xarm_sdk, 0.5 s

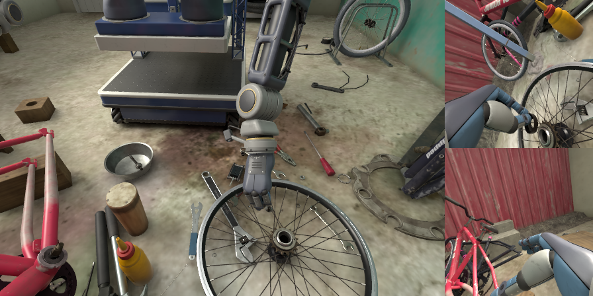R 535 -417 411, 68 61 -41, 71 -69 15, 81, tips 13 -10 103, 18 89 104, 3 90 105, -11 90 102. L 782 326 189, 15 27 -95, -97 24 -8, 0, tips 13 -32 104, 15 -42 105, 5 -37 55, -8 -35 49. Camera 1055 269 598, -74 -6 -67, -8 100 -1
right.set_servo_cartesian([535.4, -416.6, 411.1, 160.0, -64.3, 64.2])
right.set_gripper_position(850)
right.move_thumb(12.5, -10.3, 103.3)
right.move_index(17.8, 89.0, 104.3)
right.move_middle(3.3, 89.6, 105.3)
right.move_ring(-10.5, 89.9, 102.2)
left.set_servo_cartesian([782.5, 326.4, 188.9, -175.1, 17.3, -102.7])
left.set_gripper_position(0)
left.move_thumb(13.0, -32.3, 104.1)
left.move_index(14.6, -41.8, 105.0)
left.move_middle(5.2, -37.1, 55.1)
left.move_ring(-8.3, -34.9, 48.8)

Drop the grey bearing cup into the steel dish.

right.set_servo_cartesian([535.4, -416.5, 411.3, 160.0, -64.3, 64.1])
left.set_servo_cartesian([726.3, 226.0, 204.6, -174.3, 16.5, -112.7])
left.move_thumb(13.3, -37.5, 102.3)
left.move_index(15.2, -38.0, 103.7)
left.move_middle(5.3, -36.9, 54.5)
left.move_ring(-8.3, -34.9, 48.9)
